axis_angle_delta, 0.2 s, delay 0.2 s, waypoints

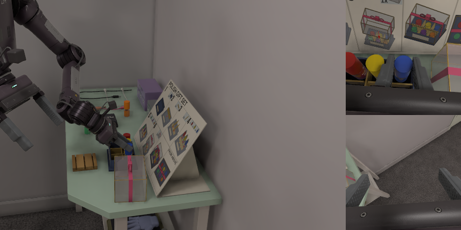R 407 -401 368, 67 -13 -73, -19 -98 0, 110. L 518 56 85, 74 20 -65, 25 -97 -1, 27. Base. Camera 701 -1079 741, -2 91 -42, 100 5 6

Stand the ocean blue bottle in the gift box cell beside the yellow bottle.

right position: 0.0 0.0 0.0; rotation: -0.65 -0.76 0.03 0.1
left position: 0.0 0.0 -0.5; rotation: -0.23 -0.80 0.55 0.7; gripper: 2.2
